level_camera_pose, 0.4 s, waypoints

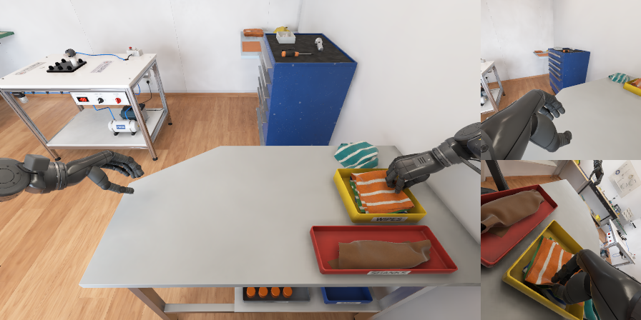R 494 521 431, 4 99 14, -100 4 2, 0, tips 15 34 125, 25 46 124, 4 52 126, -13 47 122, -27 49 109. L -271 403 356, 65 76 4, -14 17 -98, 35, tips 15 -22 125, 21 -72 125, 4 -72 125, -12 -73 122, -27 -75 109. Base. Head 0 40. Camera 574, 0 68 73, 100 0 0
R624630358504599514400504502000t500500500i500500500m500500500r500500500l500500500 L432601339565576504486517402035t500500500i500500500m500500500r500500500l500500500 B500500500 E500500

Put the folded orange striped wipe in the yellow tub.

R623630358504599514400504502019t500493500i496519501m500513500r500519500l499518501 L432601339565576504486517402036
